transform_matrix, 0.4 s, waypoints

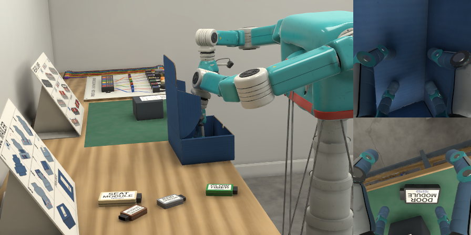R 356 -380 906, -2 0 -100, 89 46 -2, 115, tips 0 -65 124, 64 0 124, 0 64 123, -64 0 124. L 508 25 830, 34 1 -94, 65 72 24, 61, tips 0 37 123, 37 0 123, 0 -37 123, -37 0 123. Base. Camera 713 1724 1372, -10 -96 -26, -99 12 -4
right matrix: -0.461 0.887 -0.020 0.356 0.888 0.461 0.000 -0.380 0.009 -0.018 -1.000 0.906; gripper: 0.115; thumb: 0.000 -0.065 0.124; index: 0.064 0.000 0.124; middle: 0.000 0.064 0.123; ring: -0.064 0.000 0.124
left matrix: -0.679 0.649 0.343 0.508 0.693 0.721 0.006 0.025 -0.244 0.242 -0.939 0.830; gripper: 0.061; thumb: 0.000 0.037 0.123; index: 0.037 0.000 0.123; middle: 0.000 -0.037 0.123; ring: -0.037 0.000 0.123
base: 0.000 0.000 0.000

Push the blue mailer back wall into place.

right matrix: -0.461 0.887 -0.020 0.356 0.888 0.461 0.001 -0.380 0.010 -0.017 -1.000 0.906; thumb: 0.000 -0.064 0.123; ring: -0.064 0.000 0.123
left matrix: -0.679 0.649 0.343 0.508 0.693 0.721 0.006 0.024 -0.243 0.241 -0.939 0.830; middle: 0.000 -0.038 0.124
base: 0.009 0.000 0.000
